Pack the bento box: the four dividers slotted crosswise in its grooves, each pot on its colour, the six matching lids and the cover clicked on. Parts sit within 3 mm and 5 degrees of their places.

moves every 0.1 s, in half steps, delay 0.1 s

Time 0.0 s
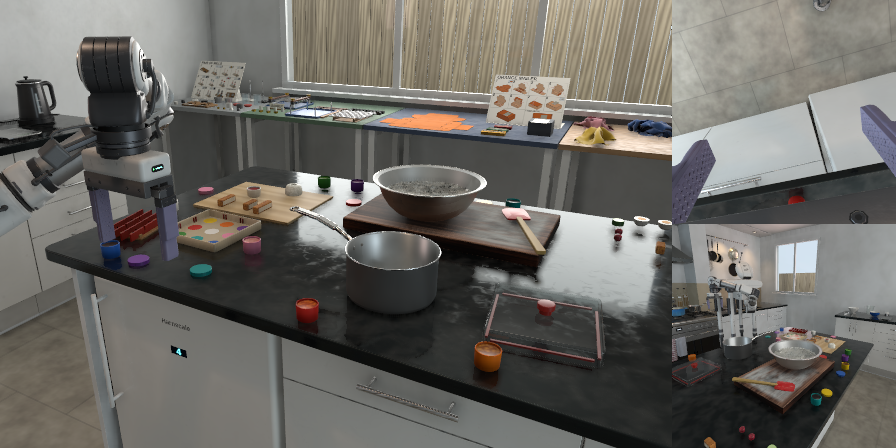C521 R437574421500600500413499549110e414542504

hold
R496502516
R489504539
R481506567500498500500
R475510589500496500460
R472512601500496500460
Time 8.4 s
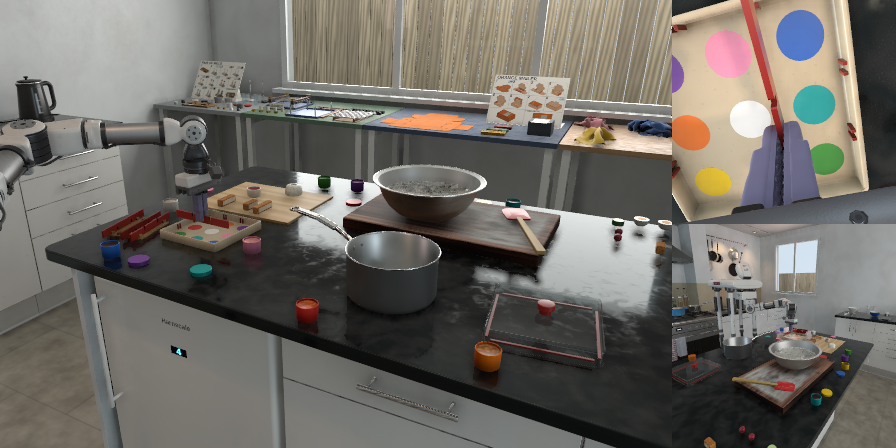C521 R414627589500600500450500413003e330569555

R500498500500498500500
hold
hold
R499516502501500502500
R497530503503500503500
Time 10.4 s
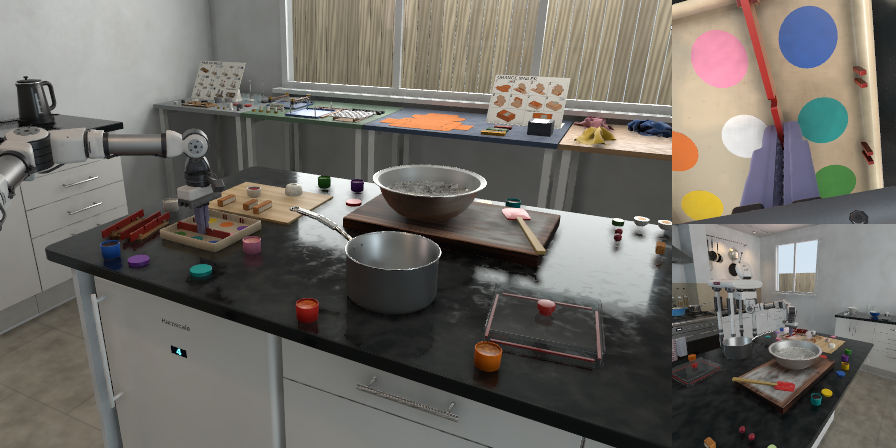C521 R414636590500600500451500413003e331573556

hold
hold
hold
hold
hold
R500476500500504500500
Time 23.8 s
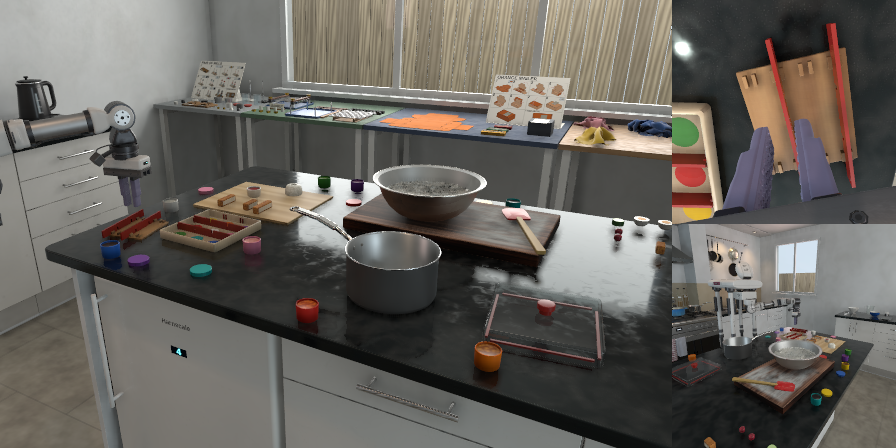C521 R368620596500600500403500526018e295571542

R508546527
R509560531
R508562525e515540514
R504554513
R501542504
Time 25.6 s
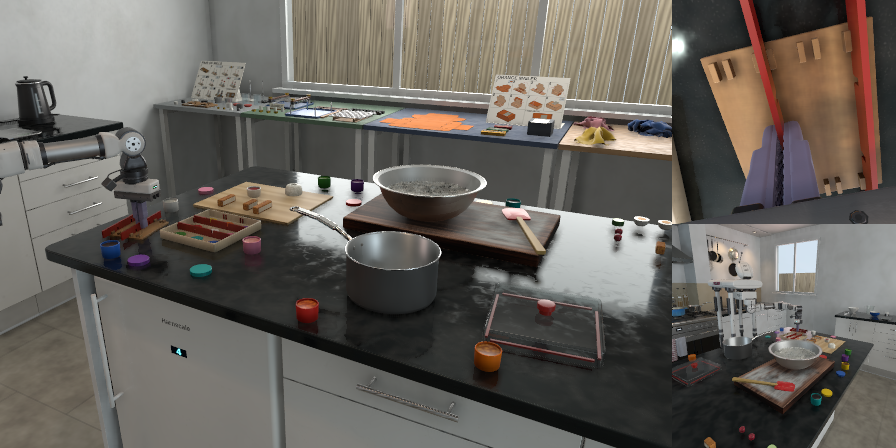C521 R370637602500600500403500526003e299581545

R502446499500504500500
R508442500500506500500
R531452499500508500500
R558468497498510501500
R585484497501512502500
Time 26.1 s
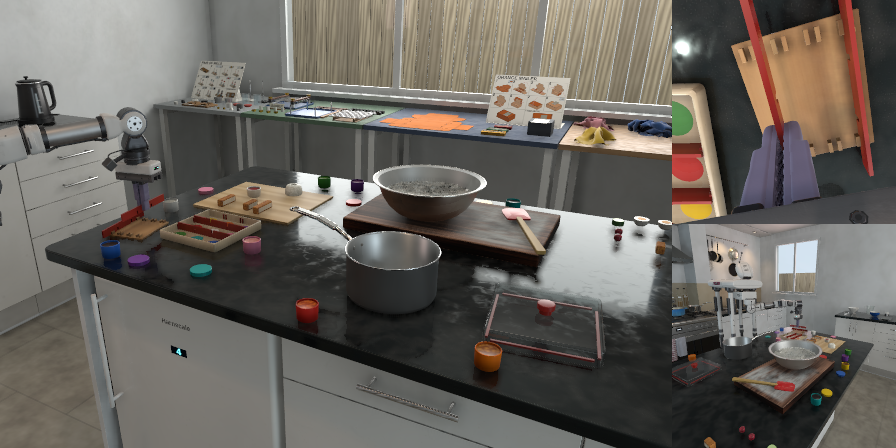C521 R375624602500600500405500531003e301574546

R599494497501516502500
R605502495500518500500
R603508496500516500500
R595512496502514499500
R582516496502512499500
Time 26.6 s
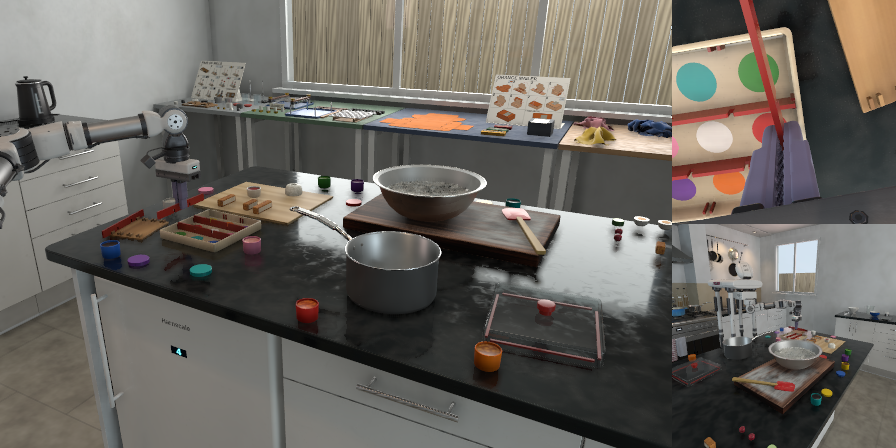C521 R401623601499600500410499544003e322573554

R558520497499508498500
R533522498499506498500
R512516498
hold
hold
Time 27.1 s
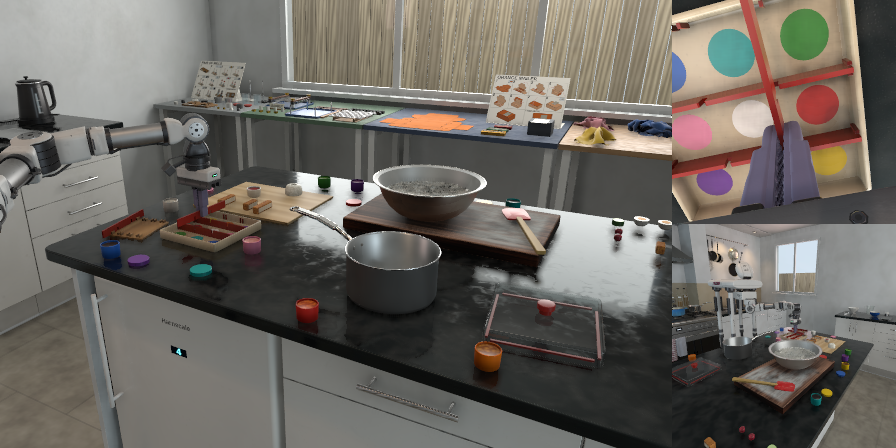C521 R412628600500600500413500549003e333575556

hold
R499514502502500499500
R499528502506500498500
R498526501
R499512498
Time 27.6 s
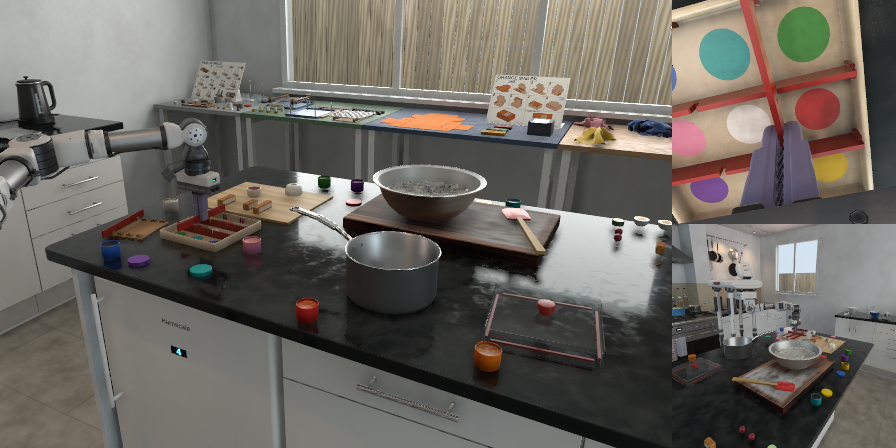C521 R412631600501600502413499549003e332576556

R499506498496500501500
R500506500494500502500
R500506500
R500506500
hold
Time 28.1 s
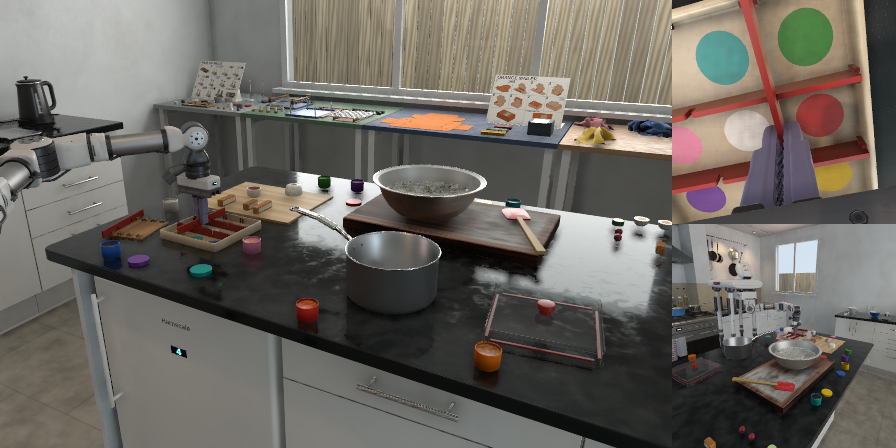C521 R412633600500600500413500549003e332578557

hold
R502502499
R504502499
hold
hold
R502500499500500500500
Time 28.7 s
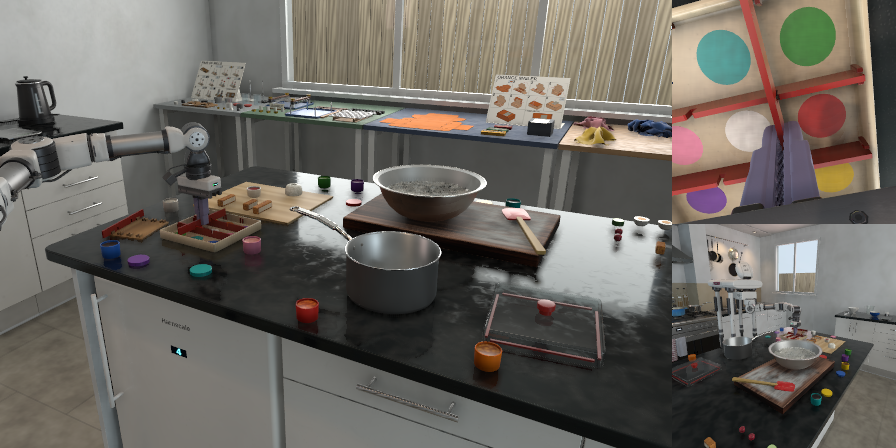C521 R412634600500600500413500549003e332578557

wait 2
R500504500
R498510501
R496512501
R499510502
R501510502
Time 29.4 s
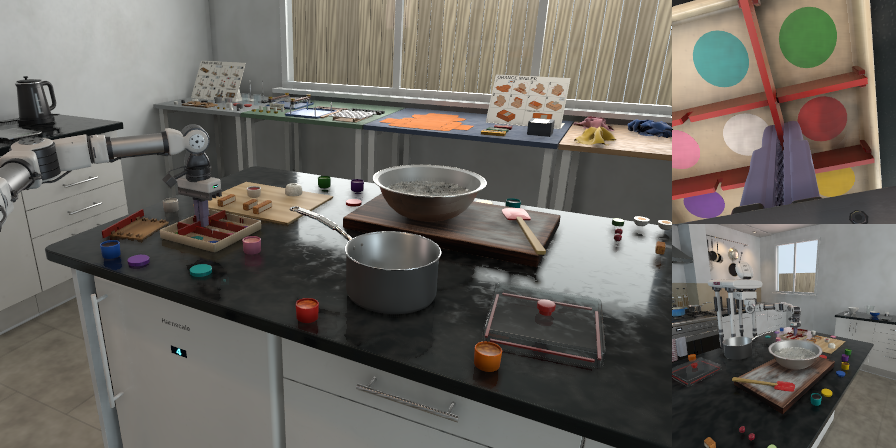C521 R412635600500600500413500549003e332579557

R500508500500500500515
hold
R500502500
hold
hold
hold
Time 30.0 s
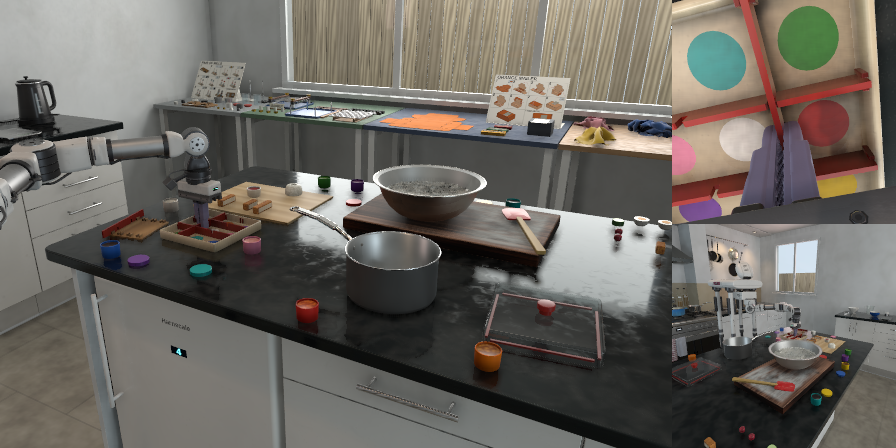C521 R412637600500600500413500549003e332580557

hold
hold
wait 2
R500474500
R496450501
R484446501500496500500
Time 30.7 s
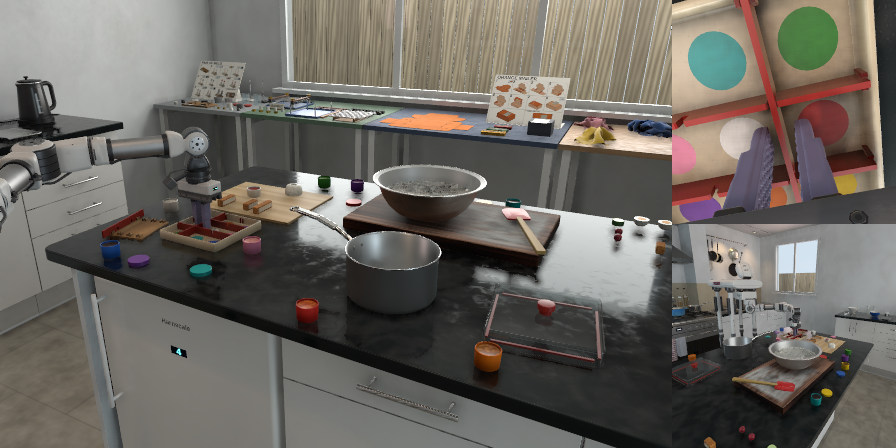C521 R412635600500600500413500549018e332579557

R464454498500494500500
R435462499500492500500
R410468498500488500500
R395474499500486500500
R391478500500486500500
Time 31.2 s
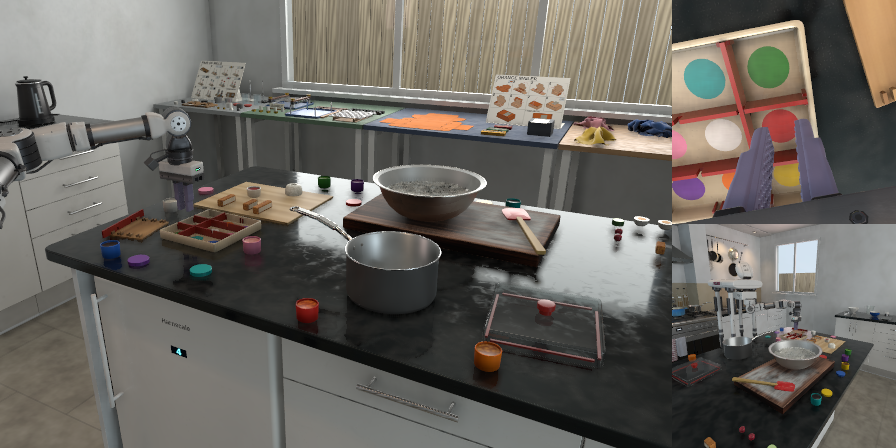C521 R399623600500600500410500543018e321573554

R391484500498486501500
R391488498498486501500
R391494498500486500500
R395500499500488500500
R412504500498492501500
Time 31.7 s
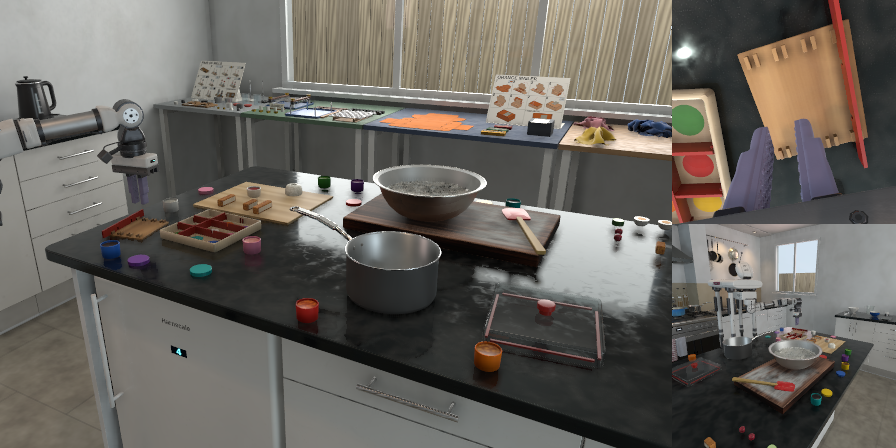C521 R369619600500600500405500531018e298571544

R435504501498494501500
R466502500
hold
R500500500501500502500
hold
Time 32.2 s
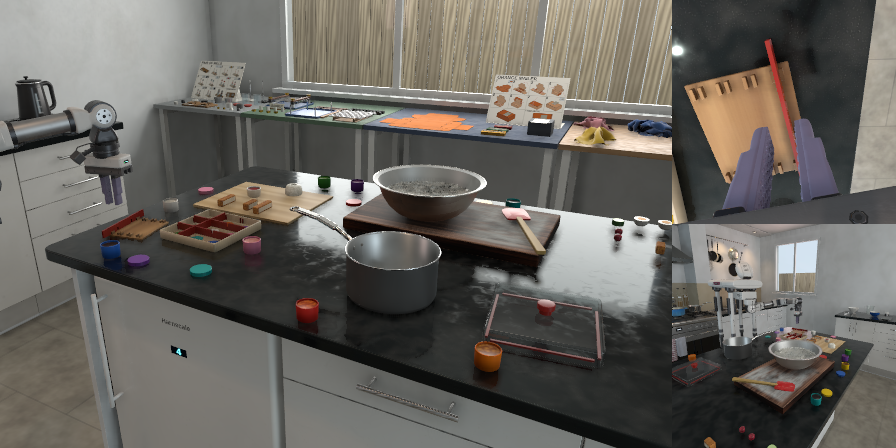C521 R355620600501600500404501526018e289572538

R501504502
R504522513
R508544527
R511560528
R508564525
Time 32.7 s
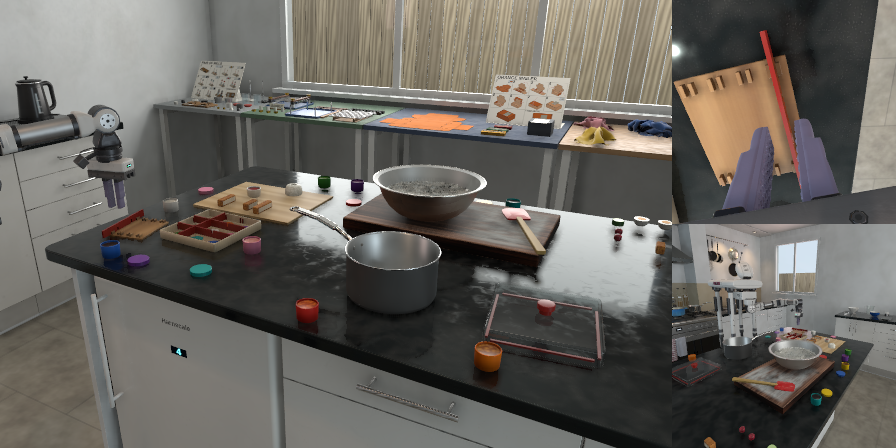C521 R355624602500600500404500526018e291574539

R504556513
R502544506
R500522500
R500508500
R500500500
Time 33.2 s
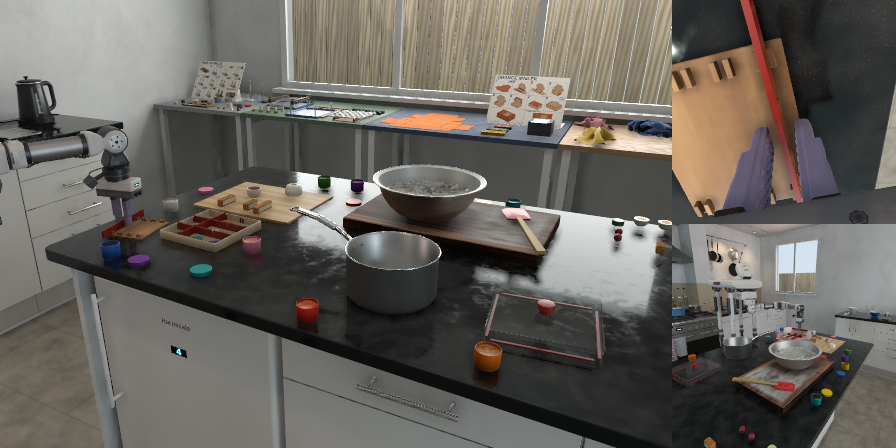C521 R356637606500600500404500526018e293580542

R500500500500500500482
hold
hold
hold
hold
hold
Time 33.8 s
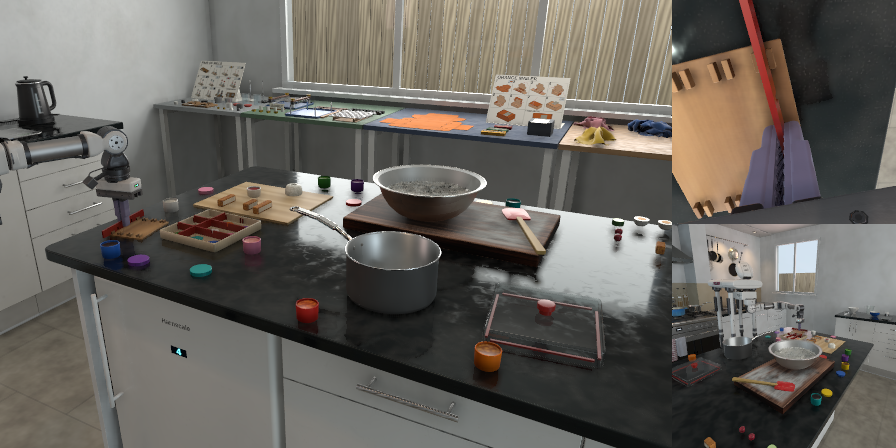C521 R356637606500600500404500526003e293580542

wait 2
R500480500
R502458499500502500500
R506444498500504500500
R513440496500504500500
R541450492500506500500
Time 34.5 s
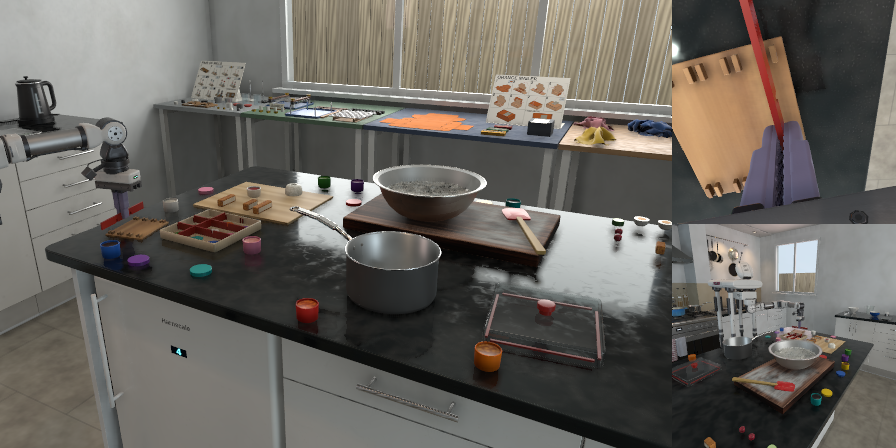C521 R357630606500600500404500528003e293576542

R571464487500508500500e538488522
R593478484500508500500
R603488481500510500500
R607494480500512500500
R607498480500510500500
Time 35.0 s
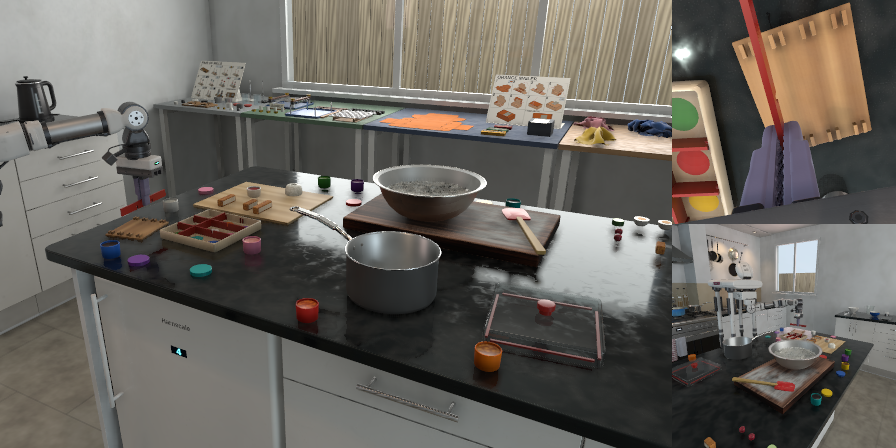C521 R376621602500600500406500535003e305572548

R607502480500510500500
R607506480499510498500
R607510480499510498500
R605514480500510500500
R597518481500510500500
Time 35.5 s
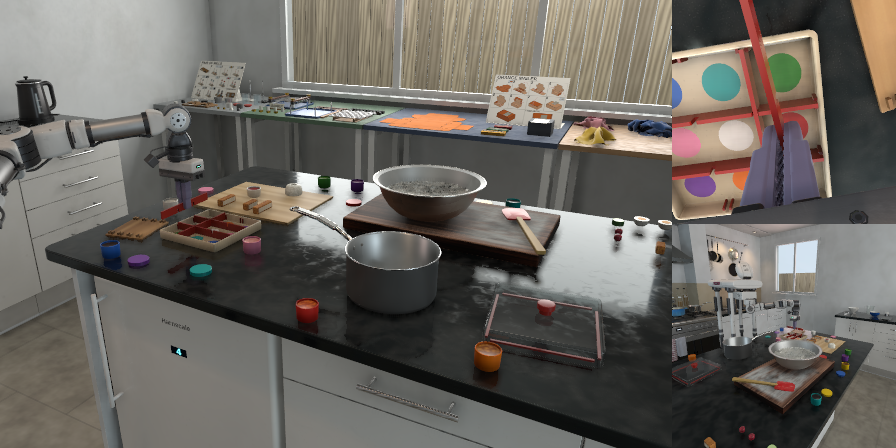C521 R405622596500600500410500543003e325572555

R585520484500508500500
R560522490
R536524493500504500500
R513516496
R504504499
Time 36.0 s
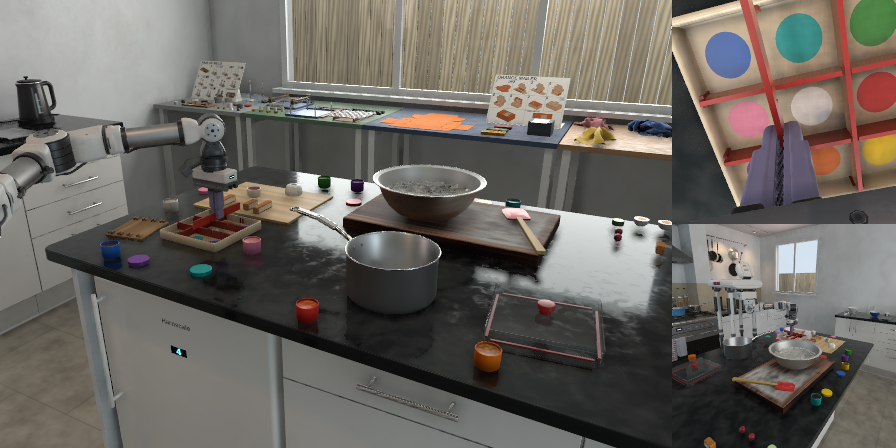C521 R425627593499600499413499549003e342575557

hold
hold
R500514500503500497500
R501528502505500496500
R498524501
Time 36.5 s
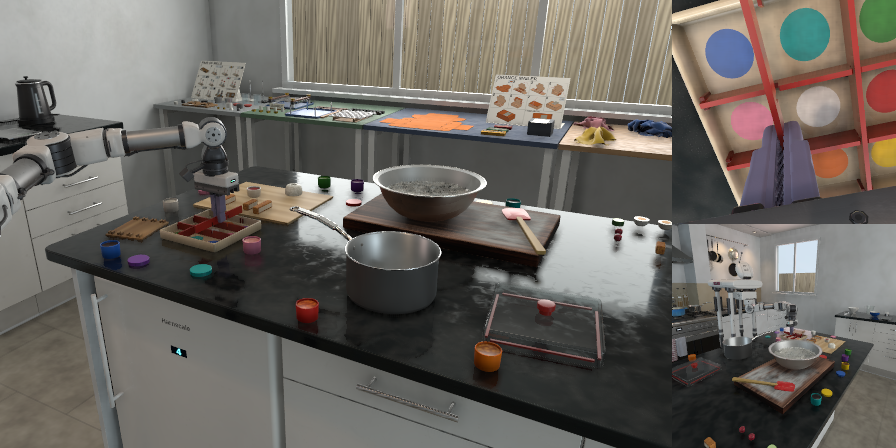C521 R425630593500600501413500550003e342575557

R498512499
R499506498498500501500
R500506500497500503500
R500506500497500503500
R500506500
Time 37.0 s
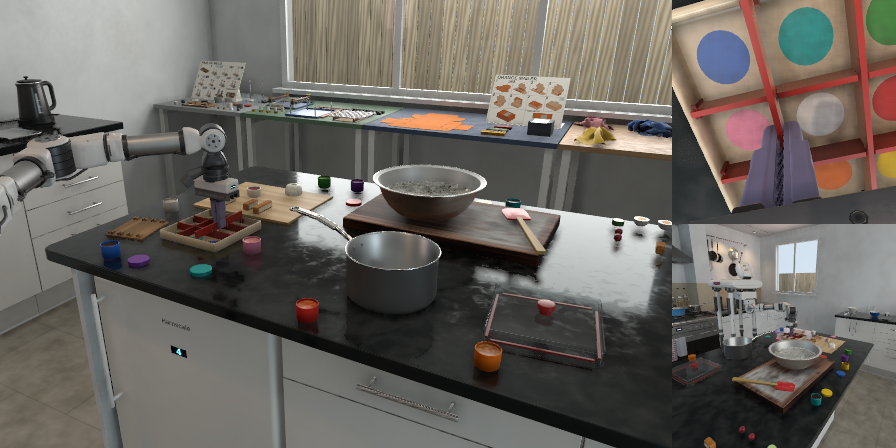C521 R425633593500600500413500550003e341577557

hold
hold
hold
R499502502
R499502502502502499500
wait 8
R500502500
R502502499501498498500
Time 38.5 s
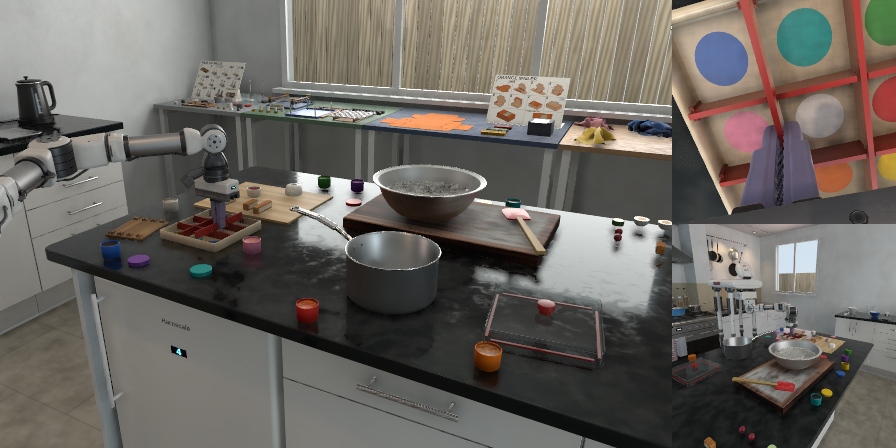C521 R425633593499600499413499550003e342578557

hold
hold
R501502502500500500500
hold
R500502500502502499500
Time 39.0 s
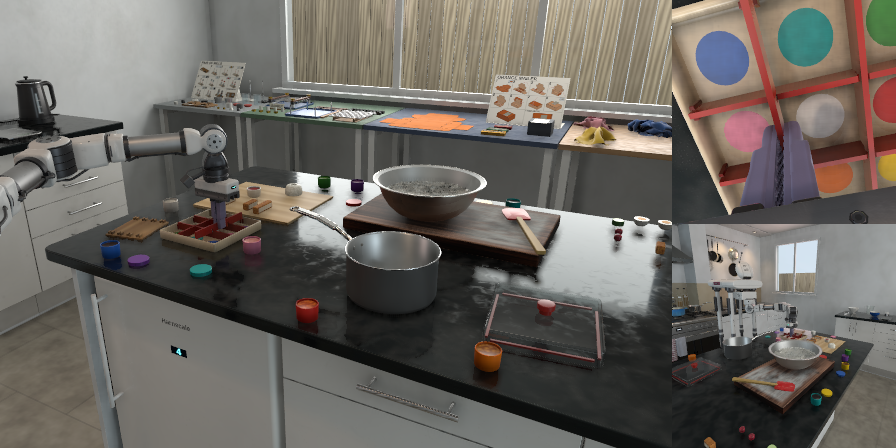C521 R425633593499600499413500550003e342578557

R500500500
hold
hold
R501490502
R500482500
R500484500
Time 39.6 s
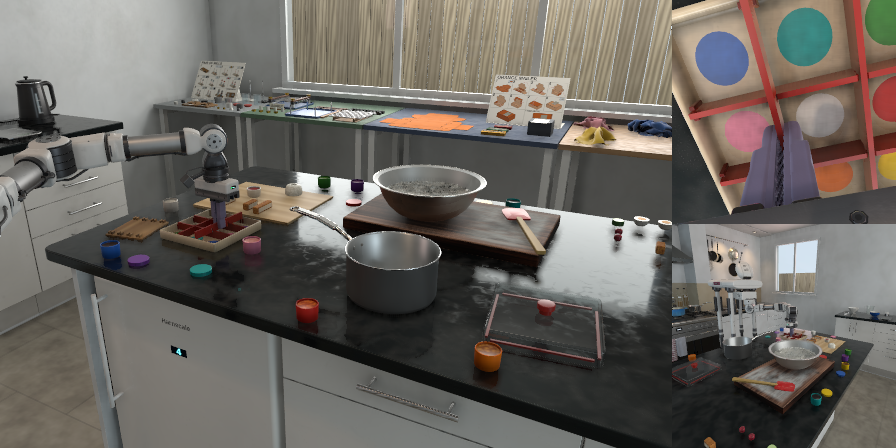C521 R425633593500600500414500550003e342577557

hold
hold
hold
R503506503502498499500
R504510505503496497500
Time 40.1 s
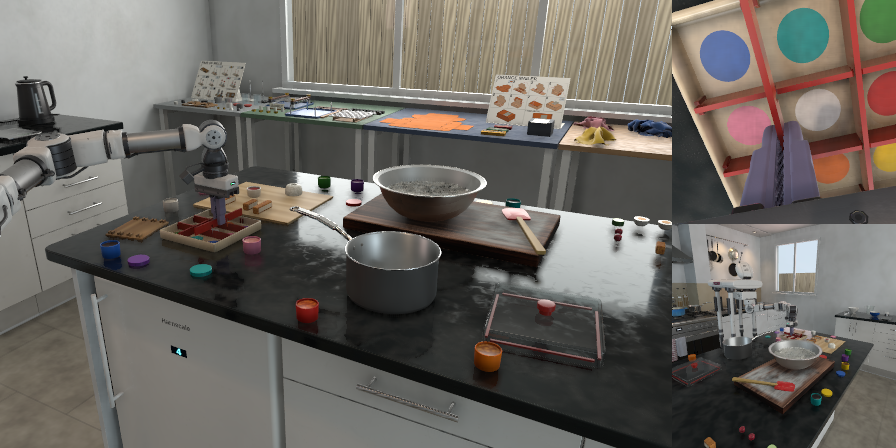C521 R425631593500600500414500550003e342576557

R502510501503496497500
R499508498502498499500
R499506498499500502500
R500506500495500504500
R500508500
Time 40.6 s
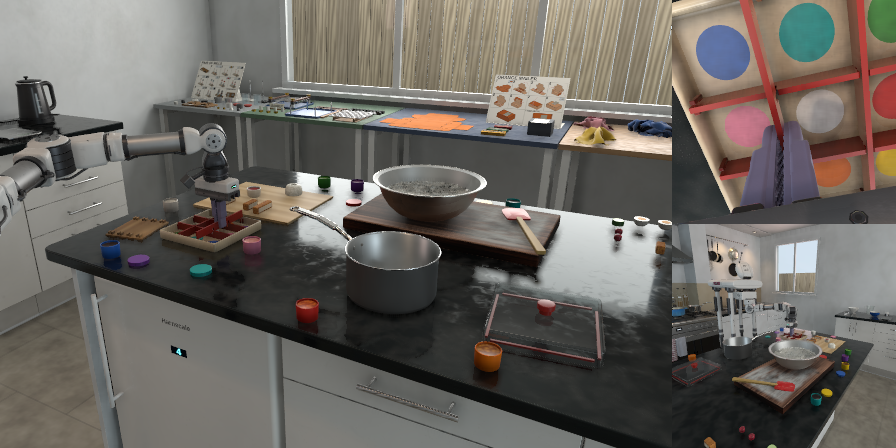C521 R425633593500600501413500548003e341577557

R500510500
hold
R500510500
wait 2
R500498500
R500488500
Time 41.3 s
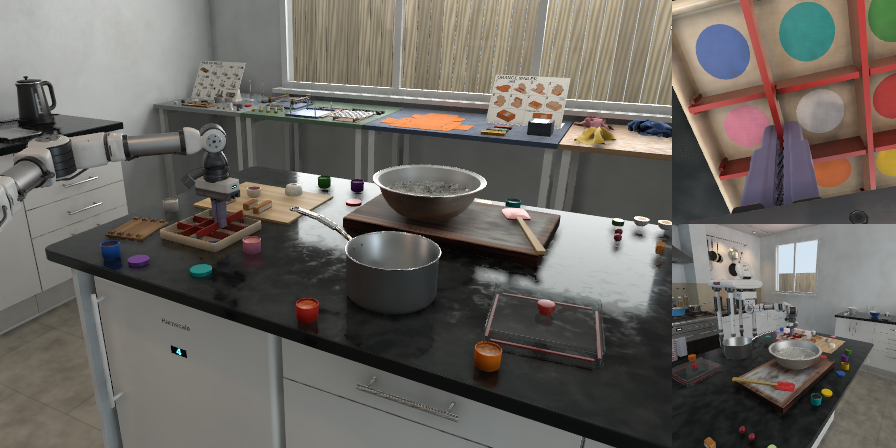C521 R425633593500600501412500548003e342577557

R500488500
hold
hold
hold
R499502498503502497500
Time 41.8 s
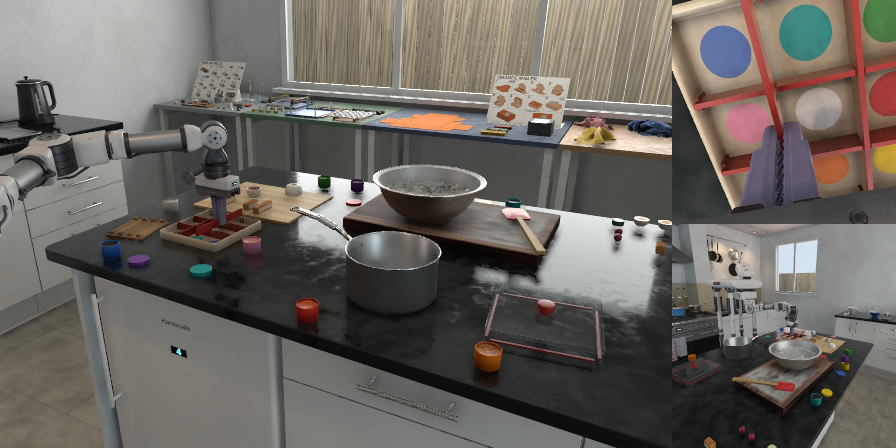C521 R425631593499600500413500548003e343576557

R497504497505502496500
R495506497
R497506497
R499506498496500501500
R500506500495500504500
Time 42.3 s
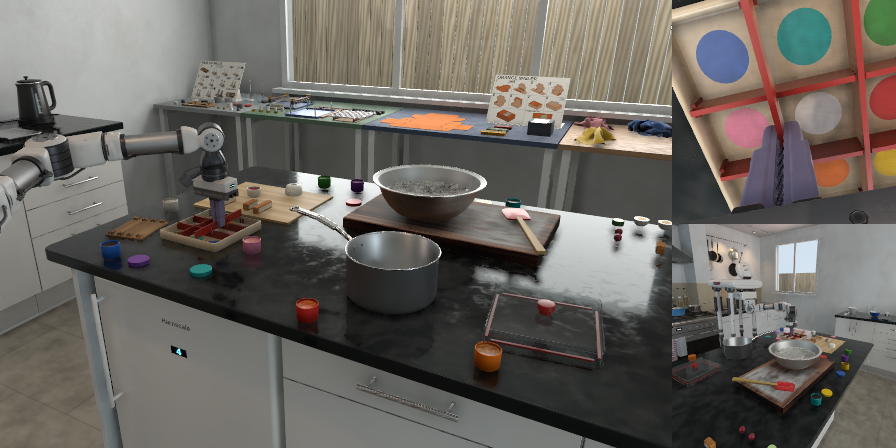C521 R425632593501600502413500549003e340577557

R501506502
R501506502
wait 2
R502504499
hold
R502504499502498499500
hold
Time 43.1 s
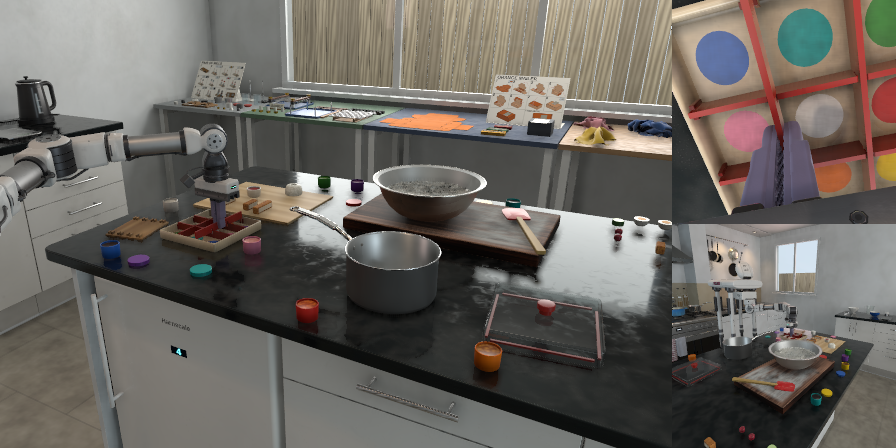C521 R425633593499600499413499549003e342577557

hold
hold
R504504499499498498500
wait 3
R500504500500500500500
R500504500500502500500
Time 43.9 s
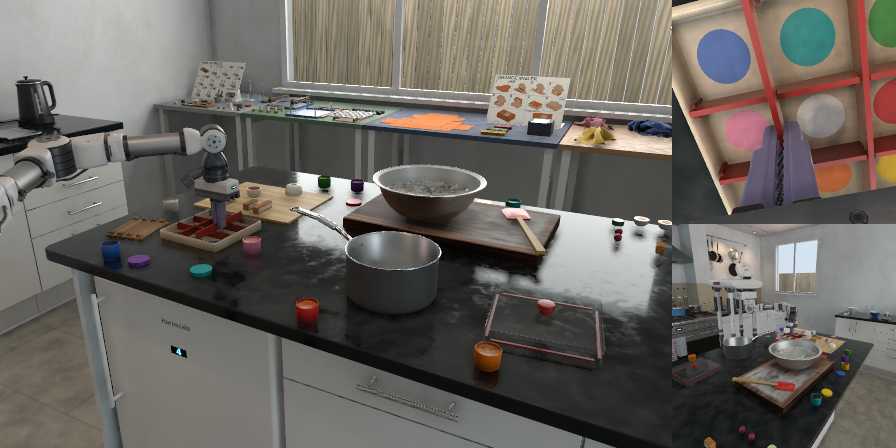C521 R425633593500600500412500548003e342577557

R500502500
R500502500
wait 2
R500506500
R500512500498502501500
R500516500
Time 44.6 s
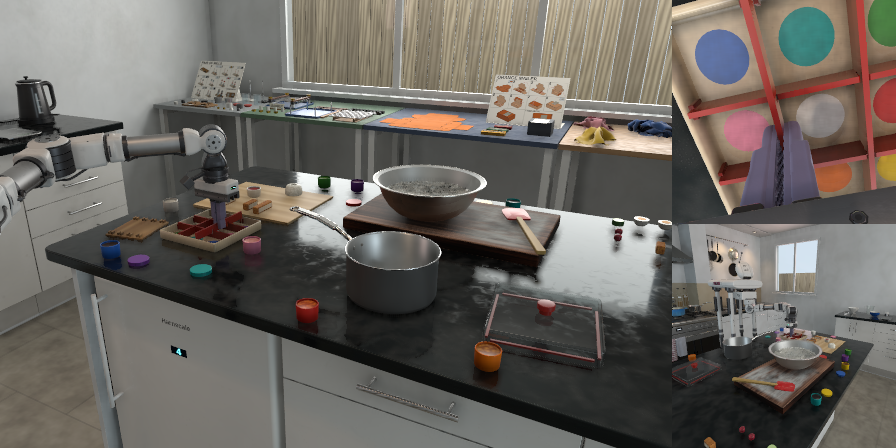C521 R425634593500600501413500549003e341577557

R500520500
R500518500
R500516500497500503515
hold
hold
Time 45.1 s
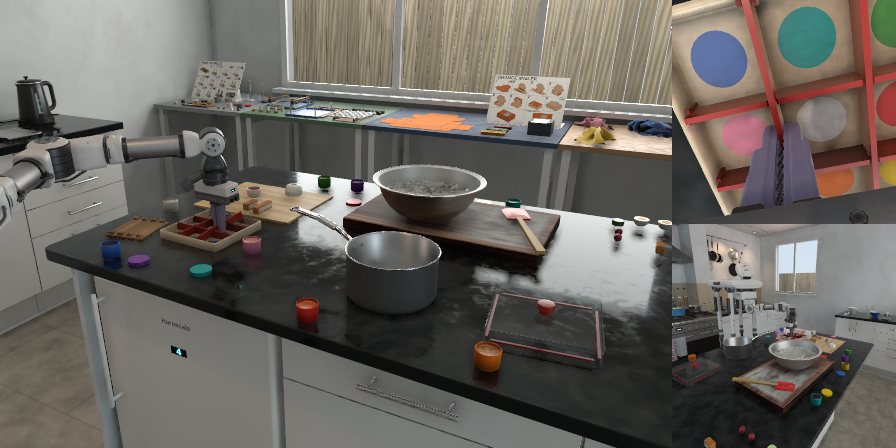C521 R425635593500600501413499549003e341578557

hold
hold
hold
hold
hold
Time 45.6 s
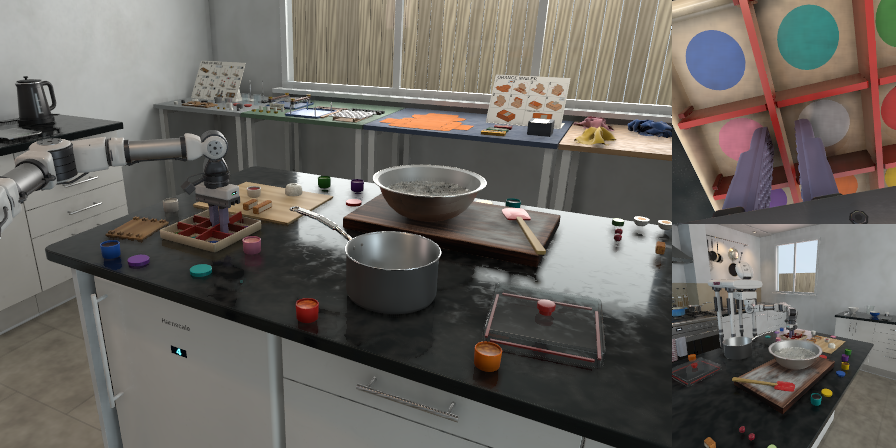C521 R425637593499600500413499549018e342579557

hold
R500478500500500500540
R499454498500498500540
R506446492500494500540
R517454480500490500540
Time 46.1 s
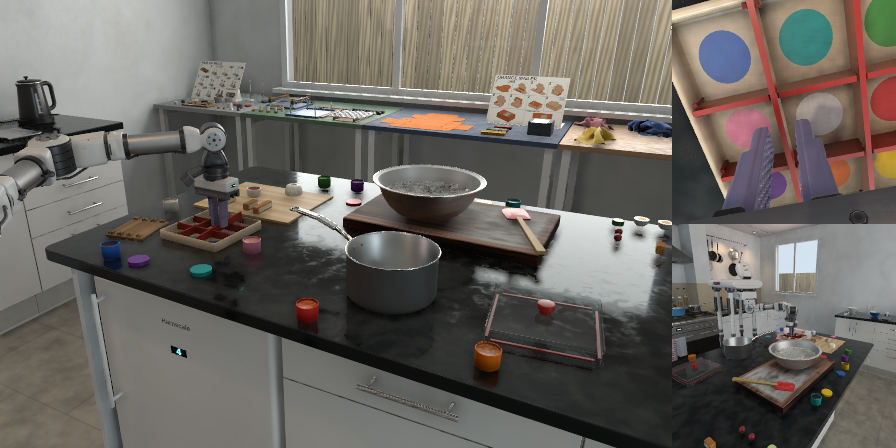C521 R425631592499600500412499548018e342577557

R535464458500484500540
R552468436500478500532
R561474427500476500500
R565480424499476498500
R563488424499476498500
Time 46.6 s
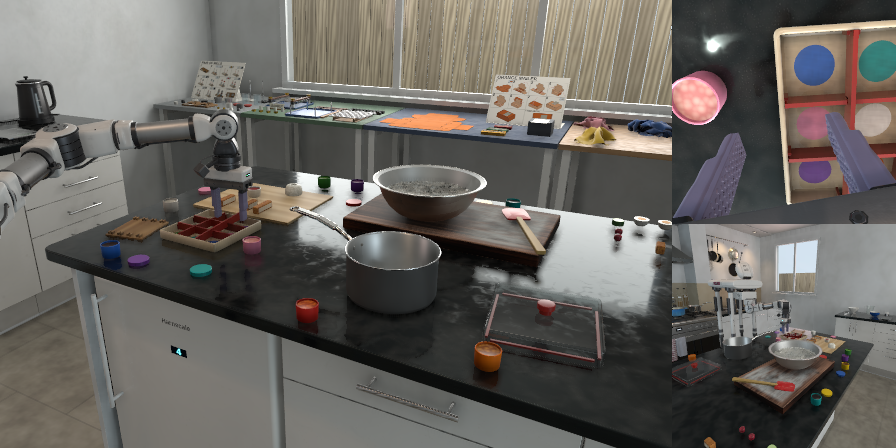C521 R439621576500600500404500530062e351570556

R558492430500478500500
R544496445500484500500
R529502464500492500500
R514502483
R505502494498498499500
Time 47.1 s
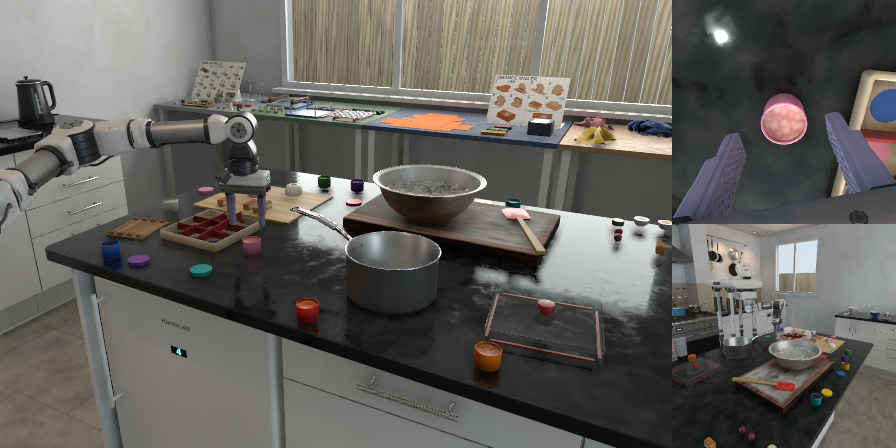C521 R449620563500600501402500518062e359569555

hold
R500500500500500500500
R501502502
R501518510
R502534520
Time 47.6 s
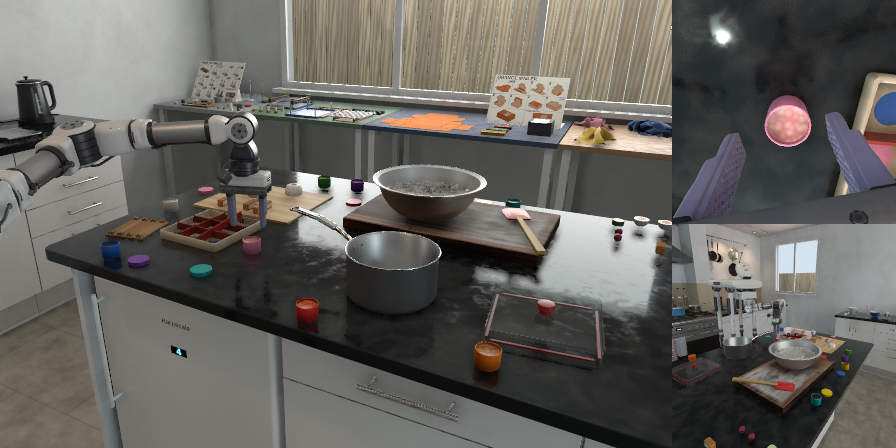C521 R449621563500600500401500517062e359569555

R504544520
R504546511
R501542504
R501532502
R500518500
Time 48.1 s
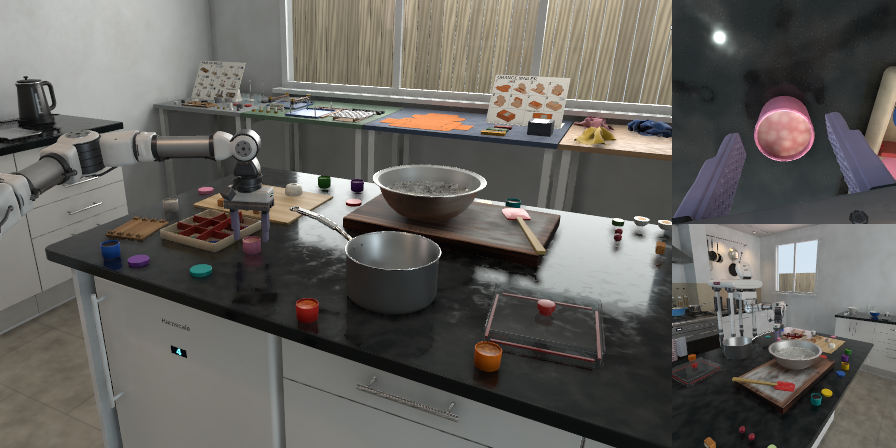C521 R450632567500600500401500517062e360574556

R500506500
hold
R500500500500500500477
hold
hold
hold
